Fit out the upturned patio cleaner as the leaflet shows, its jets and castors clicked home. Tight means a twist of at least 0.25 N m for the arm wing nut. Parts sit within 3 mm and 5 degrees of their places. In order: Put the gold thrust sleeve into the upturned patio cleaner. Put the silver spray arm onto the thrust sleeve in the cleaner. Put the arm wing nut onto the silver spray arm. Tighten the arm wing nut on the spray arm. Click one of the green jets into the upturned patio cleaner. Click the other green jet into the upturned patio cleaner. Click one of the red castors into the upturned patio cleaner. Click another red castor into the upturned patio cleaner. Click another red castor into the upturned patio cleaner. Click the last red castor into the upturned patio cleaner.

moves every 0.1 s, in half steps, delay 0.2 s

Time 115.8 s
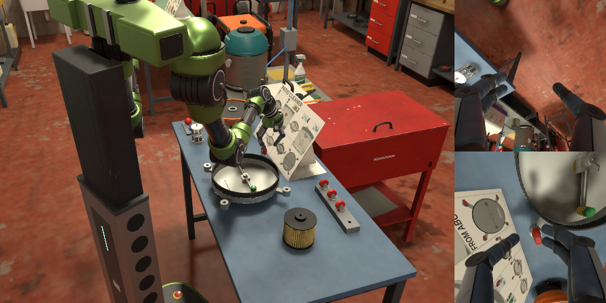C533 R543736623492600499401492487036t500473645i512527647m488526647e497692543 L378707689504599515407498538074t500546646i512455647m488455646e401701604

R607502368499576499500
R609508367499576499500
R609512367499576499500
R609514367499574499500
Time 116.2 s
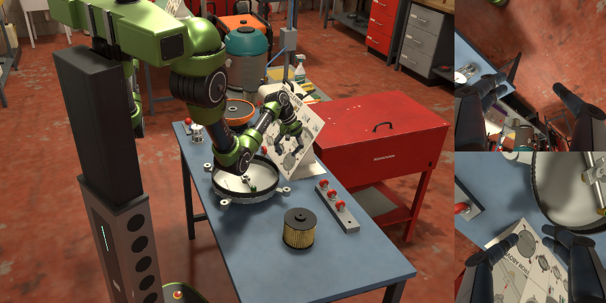C533 R560735603492600503404492527038t500472645i512527647m488527647e501694536 L379707689504599515407498538074t500546646i512455647m488455646e401701604

R609518367497574497500
R607520368497574497500
R603522372497572497500
R598524379497568500500
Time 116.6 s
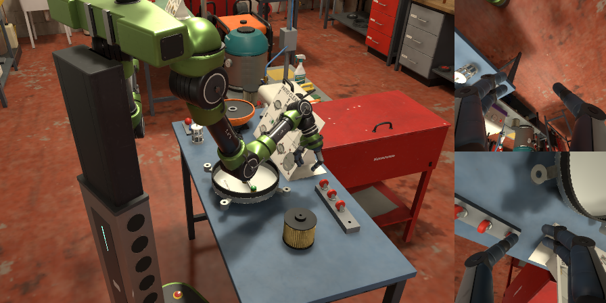C533 R578737583495600505423493563038t500472645i512527647m488527647e507695530 L379707689504599515407498538074t500546646i512455647m488455646e401701604

R589522390497562500500
R579522402499556499500
R565520417499546499500
R554520432499538499500
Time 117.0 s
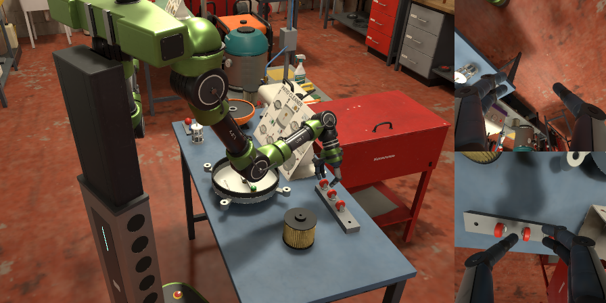C533 R593741564497600506451494587038t500472645i512527647m488527647e515693526 L379707689504599515407498538074t500546646i512455647m488455646e401701604

R539520448499528499500
R529518463499520499500
R515512478499512499500
R508506488
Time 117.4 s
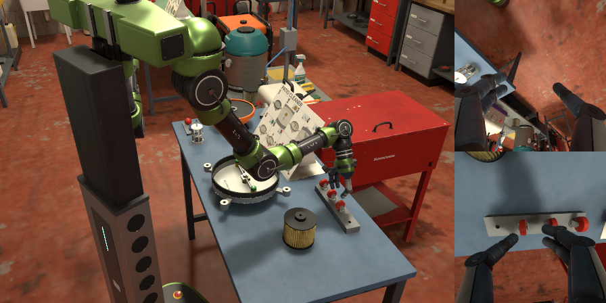C533 R602745554498600506470494595038t500472645i512527647m488527647e522690524 L379707689504599515407498538074t500546646i512455647m488455646e401701604

hold
hold
R499498499
R499498499
hold
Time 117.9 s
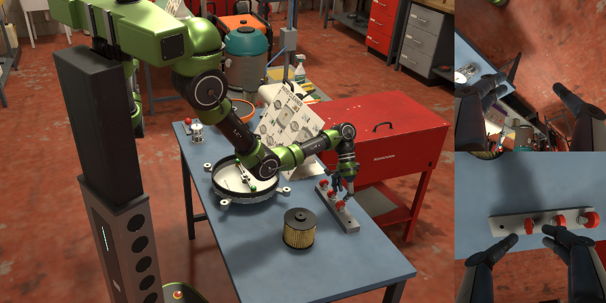C533 R603746552499600505474495596038t500472645i512527647m488527647e523690524 L379707689504599515407498538074t500546646i512455647m488455646e401701604

hold
R500516497500502500500
R500534497
R500552497
R500560497
R499556496
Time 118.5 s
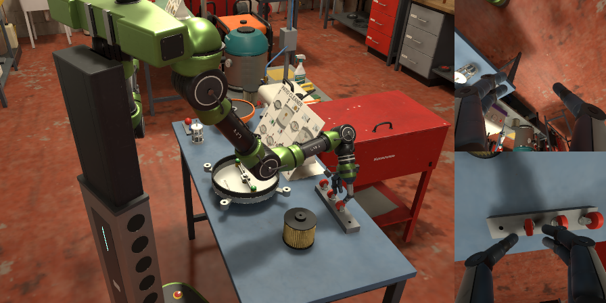C533 R604749552499600505474495597038t500472645i512527647m488527647e524689524 L379707689504599515407498538074t500546646i512455647m488455646e401701604

R497544497
R497526497
hold
R499504499
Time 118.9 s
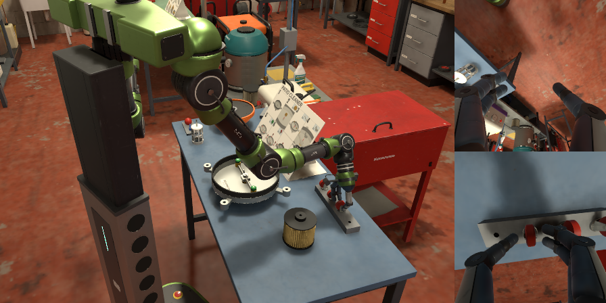C533 R604758551499600505475495597038t500472645i512527647m488527647e524689524 L379707689504599515407498538074t500546646i512455647m488455646e401701604

hold
hold
hold
hold
R499498499500502500500t500505500i500495500m500494500
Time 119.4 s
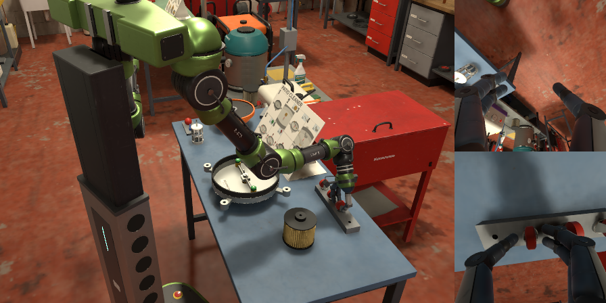C533 R604759551499600505475495597038t500472645i512527647m488527647e525689525 L379707689504599515407498538074t500546646i512455647m488455646e401701604

hold
Rt500505500i500495500
Rt500505500i500495500m500494500
Rt500505500i500495500m500494500
R500498497t500505500i500495500m500494500
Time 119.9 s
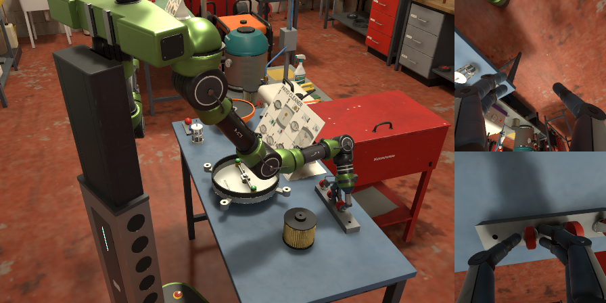C533 R604759551499600505475495597028t500477645i512522647m488521647e525689525 L379707689504599515407498538074t500546646i512455647m488455646e401701604

Rt500505500i500495500m500494500
Rt500505500i500495500m500497500
Rt500499500i500495500m500499499
Rt500499500i500495500
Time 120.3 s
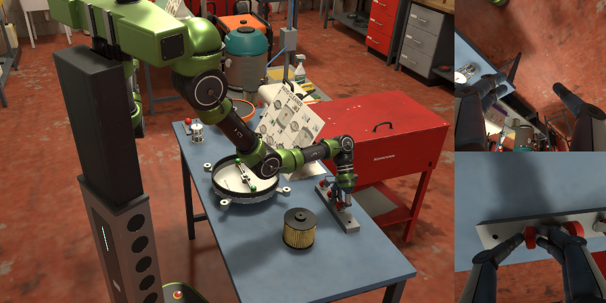C533 R604759551499600505475495597017t500482646i512516647m488516647e525689525 L379707689504599515407498538074t500546646i512455647m488455646e401701604

Rt500505498i500498499m500494498
Rt500513495i500494497m500490497
Rt500518493i500491496m500487496
Ri500490496
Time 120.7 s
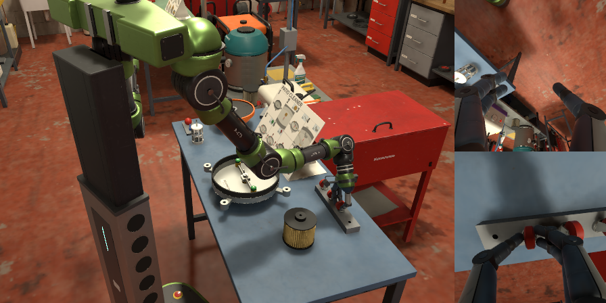C533 R604759551499600505475495597016t500482646i512514647m488516647e525689525 L379707689504599515407498538074t500546646i512455647m488455646e401701604

R499486499i500489496m500486495
R499468499i500489495
R489448502500490503500i500488495m500485494
R470436508500472503500
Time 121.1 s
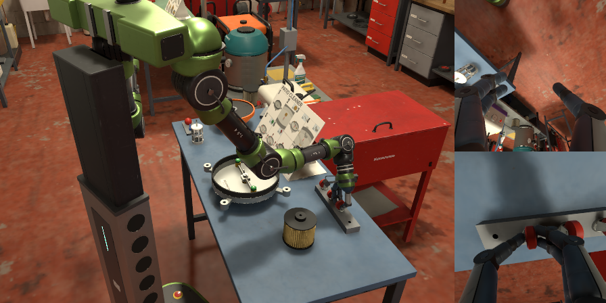C533 R604758551499600505475495597013t500484645i512514646m488516647e525689525 L379707689504599515407498538074t500546646i512455647m488455646e401701604

R444434516501450501500t500516493m500484494
R422438524501428501500
R406444531501412501500m500485495
R396450534501402501500
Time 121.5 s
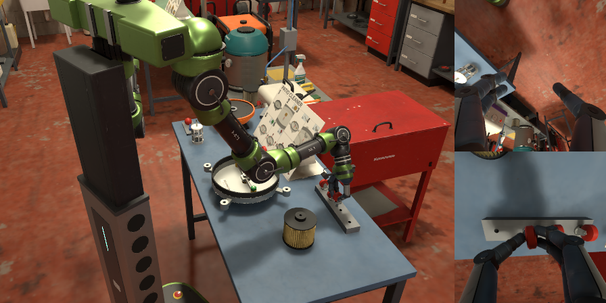C533 R599749553497600505460494591013t500484645i512514646m488515647e520692523 L379707689504599515407498538074t500546646i512455647m488455646e401701604

R392456536501398501500
R392458536501398501500
R396462534501400501500
R401466533501404501500
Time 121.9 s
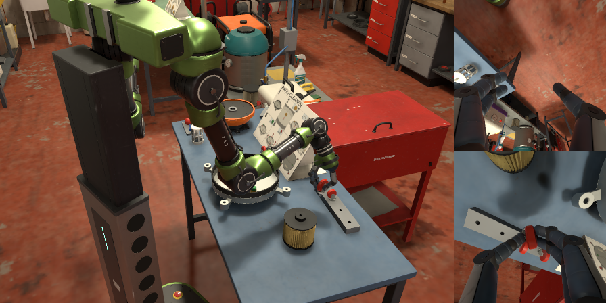C533 R583741559494600503419493559013t500484645i512514646m488515647e505699518 L379707689504599515407498538074t500546646i512455647m488455646e401701604

R409472531501412501500
R417476527501420501500
R429482523501432501500
R440486520501442501500
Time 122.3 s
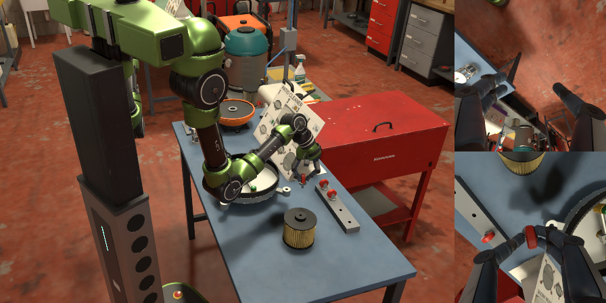C533 R567736565493600500401493510013t500484645i512514646m488515647e493702512 L379707689504599515407498538074t500546646i512455647m488455646e401701604

R451494515501454501500
R461502511501464501500
R474504507501476501500
R486504502
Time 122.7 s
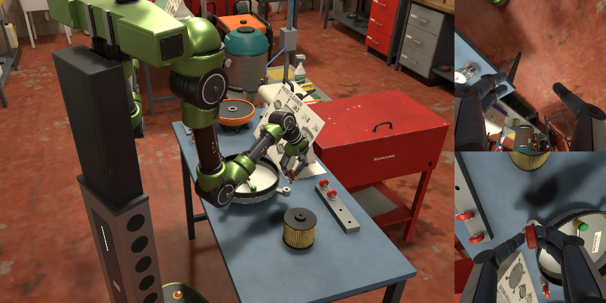C533 R557734568493600498403492479013t500484645i512514646m488515647e487703508 L379707689504599515407498538074t500546646i512455647m488455646e401701604

Rt500515494i500487495m500485494
hold
hold
hold
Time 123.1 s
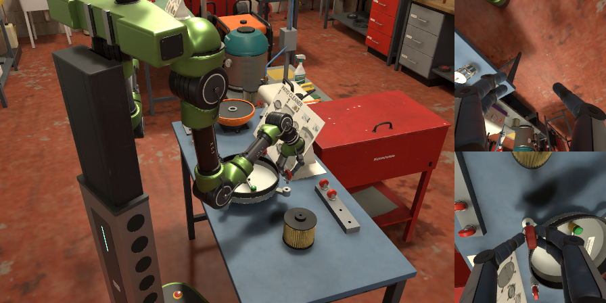C533 R555734569492600497405492471013t500484645i512514646m488515647e485704506 L379707689504599515407498538074t500546646i512455647m488455646e401701604

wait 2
R500510497
R501522499
R503534497
R503538497500502500500
R500534497
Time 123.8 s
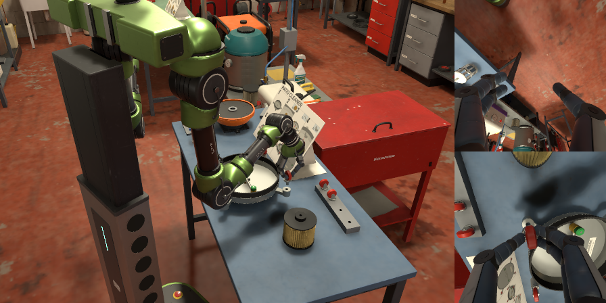C533 R555737569492600497405492471013t500484645i512514646m488515647e485704506 L379707689504599515407498538074t500546646i512455647m488455646e401701604

R500528497
R500518497
hold
hold
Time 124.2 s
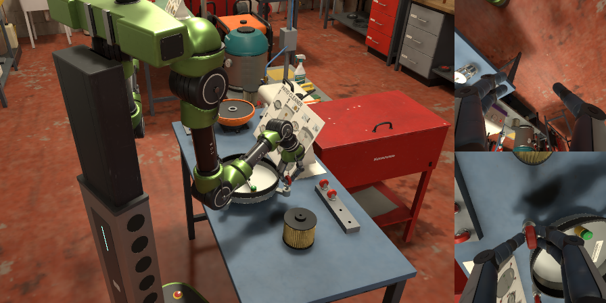C533 R556742569492600497404492472013t500484645i512514646m488515647e484704505 L379707689504599515407498538074t500546646i512455647m488455646e401701604

hold
R500506497
hold
hold
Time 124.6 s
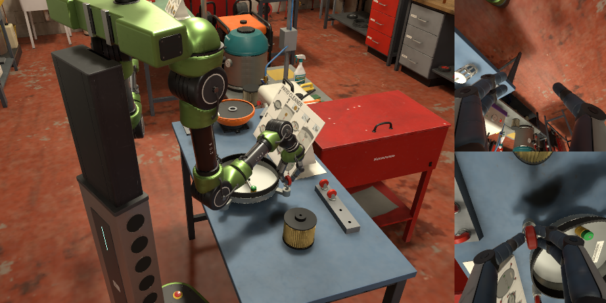C533 R556742569492600498404492472013t500485645i512514646m488515647e484704505 L378707689504599515407498538074t500546646i512455647m488455646e401701604

L500498497
hold
R499504499
R500502497
R502500496
R502500493
R500500494
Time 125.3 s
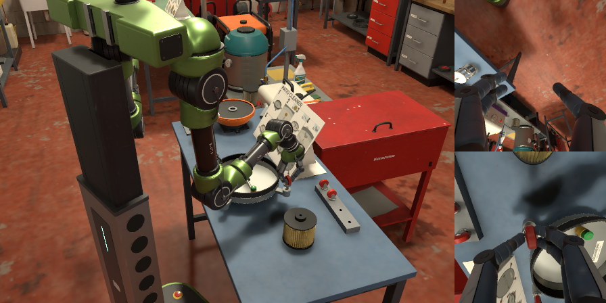C533 R556742569492600498404492472013t500485645i512514646m488515647e485704505 L379707689504599515407498538074t500546646i512455647m488455646e401701604

R496498496
hold
R497502497i500486494
hold
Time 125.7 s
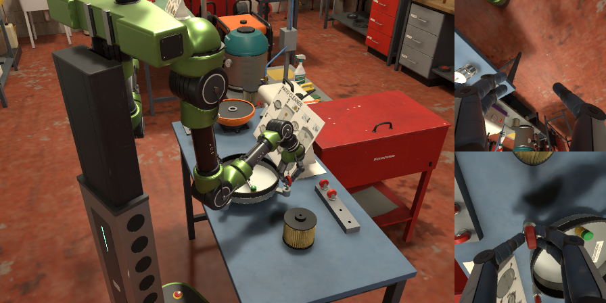C533 R556742569492600498404492472013t500484645i512514646m488515647e484704505 L379707689504599515407498538074t500546646i512455647m488455646e401701604

R500506497
hold
R497506497
R500506497
